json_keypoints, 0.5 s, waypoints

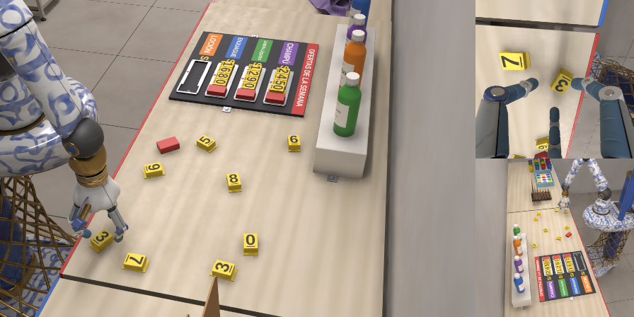R 353 -201 54, -1 0 -100, -89 45 1, 60, tips 0 -38 146, 33 19 146, -33 19 146. Base. Camera 791 -866 945, -16 71 -68, 98 22 0
{"arm": {"points": [353.6, -201.7, 174.4, 388.5, -219.4, 54.0, 316.6, -183.5, 54.7], "thumb": [0.0, -38.3, 146.4], "index": [33.0, 19.0, 146.2], "middle": [-33.4, 18.8, 146.2]}, "base": [0.0, 0.0, 0.000]}

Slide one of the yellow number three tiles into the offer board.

{"arm": {"points": [355.1, -207.5, 144.4, 389.8, -225.7, 24.1, 318.5, -188.7, 24.7], "thumb": [0.0, -37.7, 146.3], "index": [33.1, 19.6, 146.0], "middle": [-33.7, 18.9, 146.3]}}
